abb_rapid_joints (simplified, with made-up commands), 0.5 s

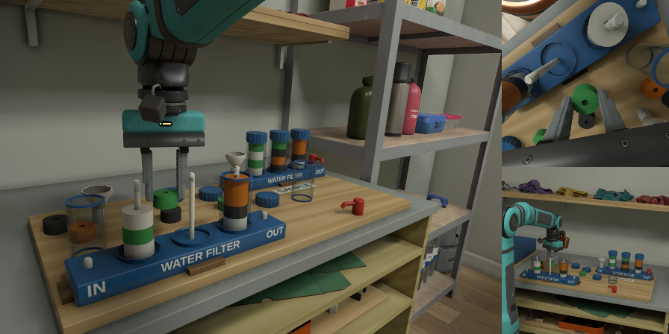R joints 6 -7 113 0 73 19, 576 -53 100, 0 -1 -100, 41 91 0, 35. Camera 144 185 267, 70 -67 -25, -68 -73 5
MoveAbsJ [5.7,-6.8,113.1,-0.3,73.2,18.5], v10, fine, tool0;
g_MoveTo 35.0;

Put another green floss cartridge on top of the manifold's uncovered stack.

MoveAbsJ [-1.6,-13.1,110.5,0.1,82.3,14.7], v300, fine, tool0;
g_MoveTo 29.1;
